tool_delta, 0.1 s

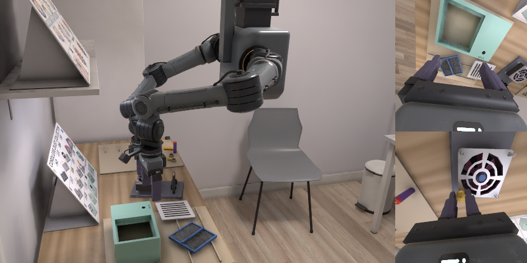R -232 758 1465, -1 100 1, 19 1 -98, 23. L -134 614 1055, 0 100 0, -41 0 91, 94. Base. Camera 1653, 1 36 93, 100 -2 0

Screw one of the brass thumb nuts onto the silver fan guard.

R501499501500500511515 L500500500 B500500500
